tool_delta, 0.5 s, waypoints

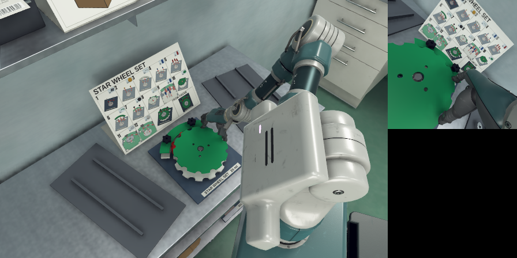R 86 950 688, 1 100 1, -77 0 63, 92, tips 15 -8 124, 23 98 127, 6 101 125, -10 40 66, -22 39 60. Base. Camera 1812, 0 80 59, 100 -1 0

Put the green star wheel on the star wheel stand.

R500500500500500500487t500504500i500496499m500489500r500500500l500500500
